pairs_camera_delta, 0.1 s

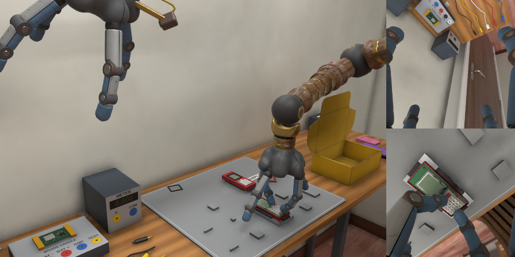R 245 216 1038, -1 94 33, 64 26 -72, 22, tips 0 -21 179, 134 0 167, 0 20 179, -134 0 166. L -201 -97 575, -48 77 42, 64 64 -43, 195, tips 0 110 179, 110 0 179, 0 -110 179, -110 0 179. Camera 606, 1 -94 -34

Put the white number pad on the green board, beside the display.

R: position x=+0 y=+4 z=+1 rotation rx=-0.1 ry=-0.5 rz=-0.2 grip=-15 thumb thumb_x=+0 thumb_y=+3 thumb_z=-1 index index_x=+0 index_y=+0 index_z=+0 middle middle_x=+0 middle_y=-4 middle_z=-2 | L: position x=+0 y=+0 z=+0
